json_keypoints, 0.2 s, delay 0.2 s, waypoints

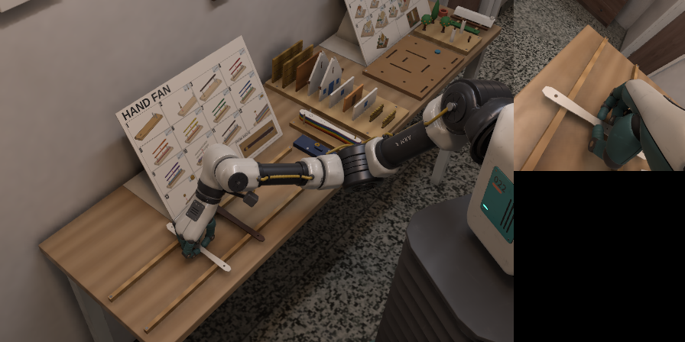R 522 -352 794, -1 0 -100, 86 50 -1, 2, tips 18 34 106, 18 58 108, 6 43 70, -10 41 62, -22 40 56. Base. Camera 659 438 1866, -23 -66 -72, -94 33 0
{"arm": {"points": [523.2, -351.3, 914.0, 512.5, -357.2, 794.2, 531.3, -346.2, 793.9], "thumb": [17.5, 33.7, 106.2], "index": [18.3, 57.5, 108.3], "middle": [6.0, 43.4, 70.3], "ring": [-9.9, 41.2, 62.4], "little": [-21.7, 40.1, 56.5]}, "base": [0.0, 0.0, 0.000]}

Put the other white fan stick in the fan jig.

{"arm": {"points": [523.7, -351.3, 931.8, 513.8, -357.1, 811.9, 531.5, -346.6, 811.8], "thumb": [17.4, 34.9, 105.3], "index": [18.6, 54.7, 106.9], "middle": [5.8, 43.3, 70.7], "ring": [-10.0, 41.4, 62.3], "little": [-21.4, 40.1, 56.4]}, "base": [0.0, 0.0, 0.001]}
